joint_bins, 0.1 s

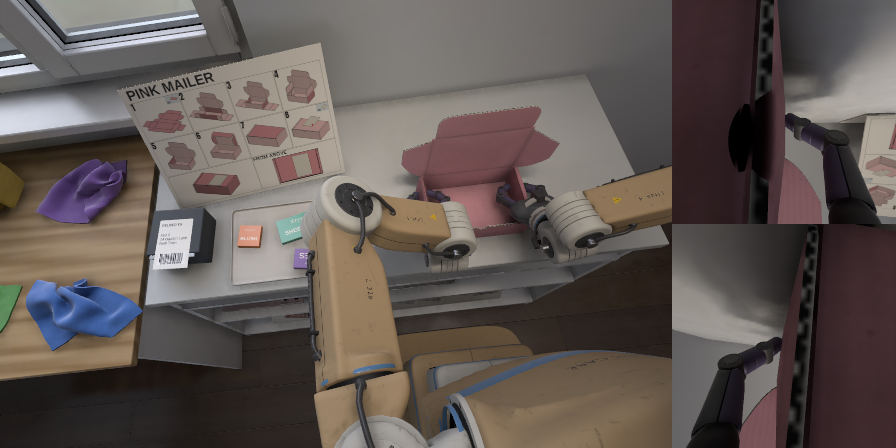R joints 82 0 -118 93 -74 -65 97, 488 -101 784, 80 -4 -60, -3 99 -10, 3, tips 0 -8 145, 0 12 144. L joints 85 8 -121 100 -59 -67 91, 493 115 788, 81 -3 -59, 1 100 -3, 14, tips 0 7 144, 0 -24 145. Torso joints 438. Base. Camera 108 282 1559, 40 4 -91, -9 -99 -8

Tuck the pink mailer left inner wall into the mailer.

128 128 128 128 128 128 128 0 128 128 128 128 128 128 128 128 127 128 129 128 128 1 128 128 128 128 128 128 128 128 128 128
